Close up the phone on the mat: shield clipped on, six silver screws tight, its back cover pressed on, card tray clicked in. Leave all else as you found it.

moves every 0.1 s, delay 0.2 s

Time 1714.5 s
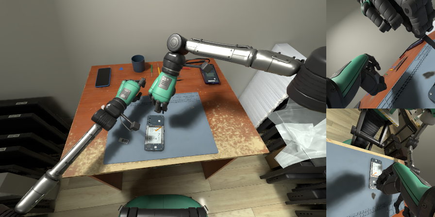C552 R503599327496599510454507412000t513538625i521548622m504554623r491533567l481534562e577536295 L479605356527564572461576448010t517471607i518435608m506457574r490460566l479460560e414592237 E500544

hold
R500500500500502500500
R500500500500504500500
R500500500
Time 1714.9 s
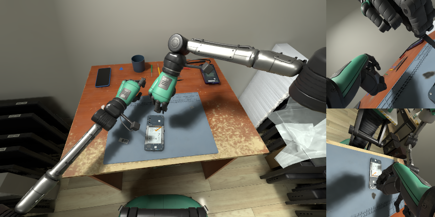C552 R503598327496599510451507413000t513538625i521548622m504554623r491533567l481534562e577536295 L479605357527564572461576448010t517471607i518435608m506457574r490460566l479460560e414592237 E500544

hold
hold
R499500500500502500500
R499500500500504500500
hold
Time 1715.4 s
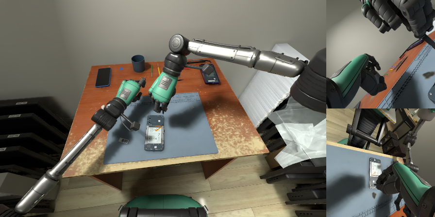C552 R503599327497599510448507415000t513538625i521548622m504554623r491533567l481534562e578536295 L479605357527564572461576448010t517471607i518435608m506457574r490460566l479460560e414592237 E500544

hold
R500499499500502500500
R500499499500504500500
hold
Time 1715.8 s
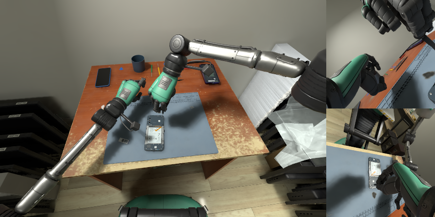C552 R503599327497599510446507416000t513538625i521548622m504554623r491533567l481534562e579536294 L479605356527564572461576448010t517471607i518435608m506457574r490460566l479460560e414592237 E500544

hold
R500500500
R500501500
hold
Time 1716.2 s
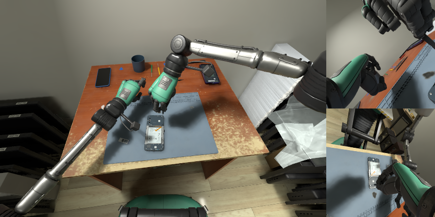C552 R503599327497599510443507418000t513538625i521548622m504554623r491533567l481534562e579536294 L479605357527564572461576448010t517471607i518435608m506457574r490460566l479460560e414592237 E500544

hold
hold
R500501500
hold
hold
